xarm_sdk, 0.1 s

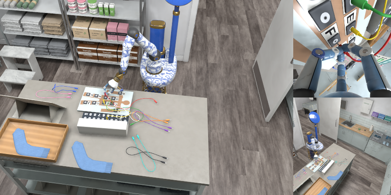R 416 -382 63, 49 -54 -69, 44 -53 73, 1, tips 0 -5 143, 10 1 144, -9 2 144. Base. Camera 1872 105 1796, -64 -6 -76, -11 99 1
arm.set_servo_cartesian([416.2, -382.2, 62.7, 133.4, -1.1, 41.3])
arm.set_gripper_position(4)
arm.move_thumb(0.0, -5.0, 142.6)
arm.move_index(10.3, 0.9, 144.1)
arm.move_middle(-9.4, 1.9, 144.0)
base.move(0.0, 0.0, 0.0)

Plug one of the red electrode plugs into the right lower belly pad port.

arm.set_servo_cartesian([416.3, -382.3, 61.5, 133.4, -1.1, 41.3])
arm.set_gripper_position(98)
arm.move_thumb(0.0, 11.3, 131.1)
arm.move_index(-16.4, -8.7, 124.0)
arm.move_middle(16.4, -9.5, 123.9)
base.move(0.2, 0.0, 0.0)
